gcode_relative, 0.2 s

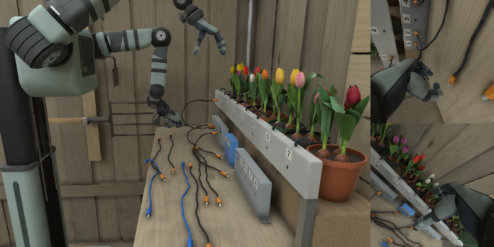R 549 81 1210, 0 0 -100, 100 0 0, 81, tips 13 -10 103, 18 89 104, 3 90 105, -11 90 102. L 414 356 843, -7 55 -83, -100 -9 2, 12, tips 14 -22 90, 14 -57 91, 5 -36 63, -9 -34 55. Base. Camera 405 -891 1198, 5 96 -26, 100 -6 -1

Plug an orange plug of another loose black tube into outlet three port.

T2 G91 G1 X-6.0 Y-5.2 Z-6.5 A1.6 B-0.7 C-2.9 S12.4
